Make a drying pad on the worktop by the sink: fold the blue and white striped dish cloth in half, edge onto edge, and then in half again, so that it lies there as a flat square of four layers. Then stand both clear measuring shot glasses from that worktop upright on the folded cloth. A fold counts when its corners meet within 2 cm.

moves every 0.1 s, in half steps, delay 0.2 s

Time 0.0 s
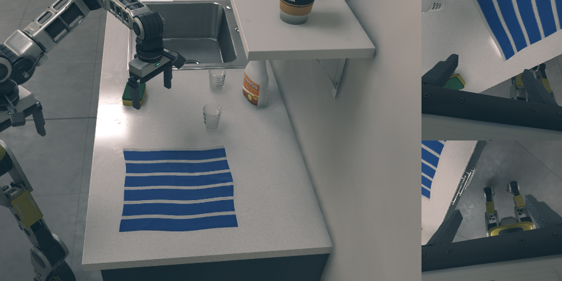C543 R409688430500600500438500422110e355644384 L475705500500600500438500421110e430657556

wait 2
L501500504
L503500508
L504500513497498500500
L506500520497496500500e492508514
L507502524497496500500e489506514
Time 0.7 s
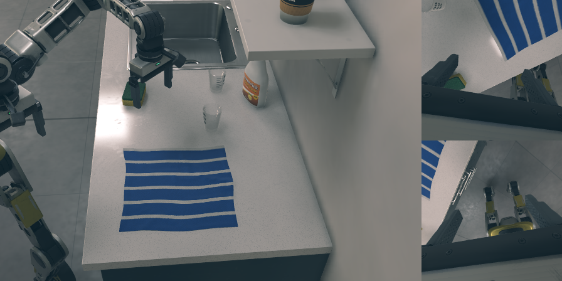C543 R409688430500600500438500422110e355644384 L475705502500600499439499421110e430658558

L508502527496496499500e489510517
L508504530494498500500e488516521
L508506532494498500500e488518521
L509510534494498500500e490522521
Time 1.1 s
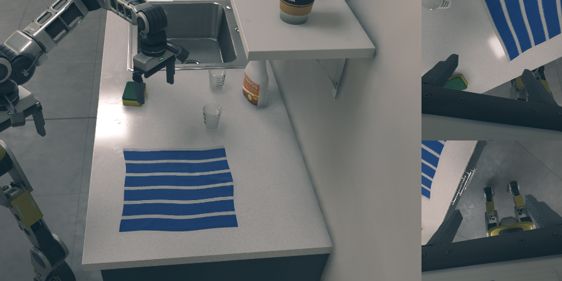C543 R409688430500600500438500422110e355644384 L477705508500600496441497420110e427661562

L508514532493498502500e490526521
L506516531493498502500e492530520
L506520528492500503500e493534519
L506524525492502503500e496534516
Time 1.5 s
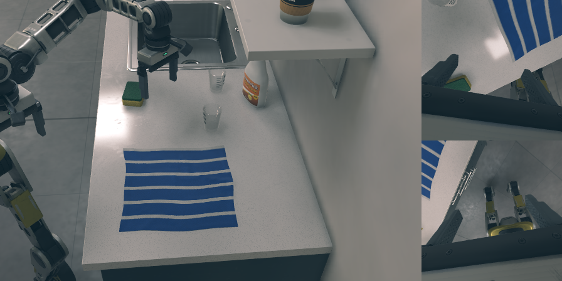C543 R409688430500600500438500422110e355644384 L478708514500600491442492419110e425665565

L506526520492504503500e497538514
L504528513492506503500e500540511
L504530504492508503500e504542507
L506532497492512503500e510542501
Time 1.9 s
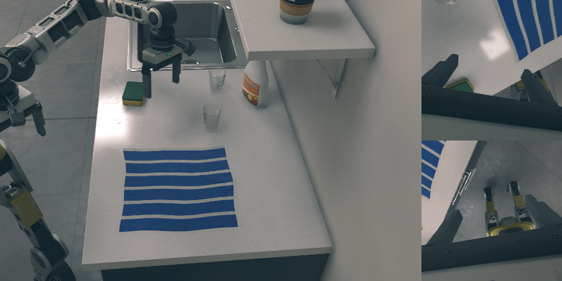C543 R409688430500600500438500422110e355644384 L480714519497599483440485422110e424675570

L507530490492514503500e515542495
L507528481494516503500e520540491
L507526476494518503500e524534487
L507522470494518500500
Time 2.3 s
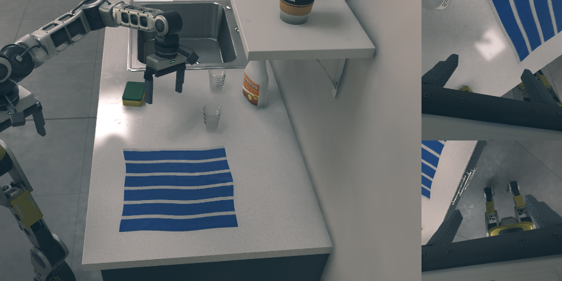C543 R409688430500600500438500422110e355644384 L481720517493597478433479429110e427684569

L508516466496520499500
L511510463497522497500e529526475
Re500496500 L512506462500522497500e526510473
L511502460503522494500e528502474
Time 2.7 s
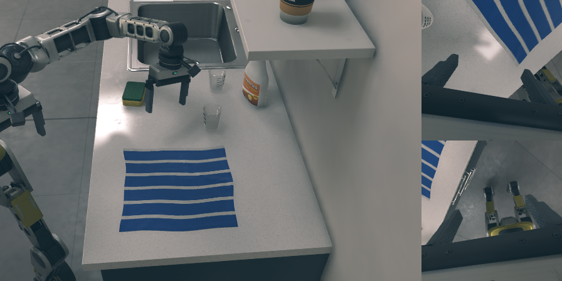C543 R409688430500600500438500422110e355644384 L483724510489596476422477441110e433690564

Re499500501 L512494459503524491500e528498468
Re499502501 L512492462504522493500e525492471
L511488469504520493500e522492471
Re501500501 L511484472506518491500e519488474
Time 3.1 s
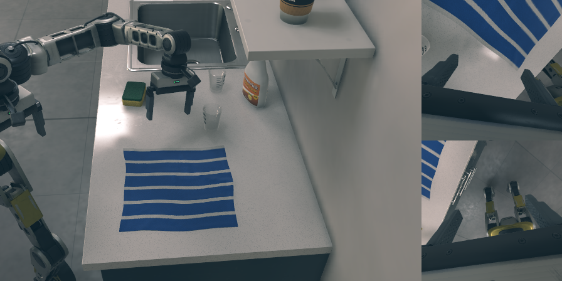C543 R409688430500600500438500422110e355644384 L485724502490597480413482455110e438690558

L511484474507516490500e515484476
L511480477507516490500e514482477
L511480483506514491500e512478479
L511480486507512493500e511478480
